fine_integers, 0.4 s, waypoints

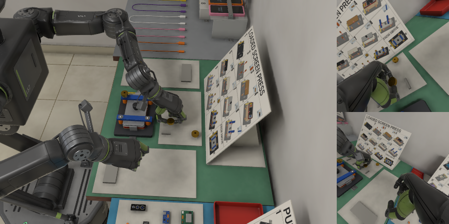R 467 -299 152, -8 33 -94, 98 20 -1, 22, tips 16 21 107, 17 73 108, 6 43 74, -10 40 66, -21 39 60. L 577 -54 25, 1 0 -100, -100 -1 -1, 10, tips 18 -28 106, 18 -63 108, 7 -44 66, -10 -40 59, -21 -40 53. Base. Camera 607 -860 934, -3 69 -73, 100 6 1
46657,-29916,15178,-18086,-22056,-3048,2207,1645,2108,10653,1666,7298,10789,593,4334,7397,-987,4036,6639,-2138,3931,5968,57671,-5360,2467,-22271,22096,-47,1036,1761,-2838,10640,1794,-6338,10803,670,-4409,6580,-962,-4015,5880,-2123,-4016,5317,0,0,0

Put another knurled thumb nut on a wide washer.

46632,-29894,15198,-18090,-22061,-3049,2244,1637,2104,10645,1663,7304,10784,577,4365,7419,-988,4036,6644,-2118,3933,5979,51048,-5096,6503,-22262,22106,-16,0,1758,-3021,10498,1873,-5846,10577,669,-4484,6500,-1017,-4267,5702,-2157,-4175,5176,1,2,2
